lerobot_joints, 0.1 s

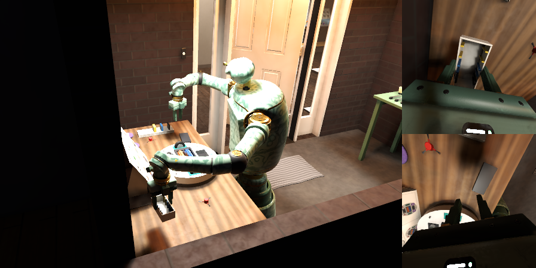R joints 98 57 -81 119 -128 118 70, 445 -251 182, 0 0 -100, -76 -65 -1, 36. L joints 96 62 -84 72 123 -110 -22, 552 483 144, 0 1 -100, -93 -38 -1, 57. Torso joints 260. Base. Camera 537 1465 1022, -12 -87 -49, -99 12 3
{"right_j1.pos": 98.4, "right_j2.pos": 57.5, "right_j3.pos": -81.1, "right_j4.pos": 118.6, "right_j5.pos": -128.1, "right_j6.pos": 118.5, "right_j7.pos": 70.3, "right_grip.pos": 32, "left_j1.pos": 96.4, "left_j2.pos": 61.7, "left_j3.pos": -84.4, "left_j4.pos": 71.8, "left_j5.pos": 122.7, "left_j6.pos": -110.4, "left_j7.pos": -22.1, "left_grip.pos": 52, "t1.pos": 260.4, "forward.pos": 0.0, "left.pos": 0.0, "turn_left.pos": 0.0}

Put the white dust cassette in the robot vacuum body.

{"right_j1.pos": 98.4, "right_j2.pos": 57.4, "right_j3.pos": -81.1, "right_j4.pos": 118.6, "right_j5.pos": -128.2, "right_j6.pos": 118.4, "right_j7.pos": 70.3, "right_grip.pos": 32, "left_j1.pos": 99.9, "left_j2.pos": 64.0, "left_j3.pos": -85.5, "left_j4.pos": 84.1, "left_j5.pos": 127.2, "left_j6.pos": -115.3, "left_j7.pos": -10.5, "left_grip.pos": 43, "t1.pos": 260.4, "forward.pos": 0.0, "left.pos": 0.2, "turn_left.pos": 0.0}
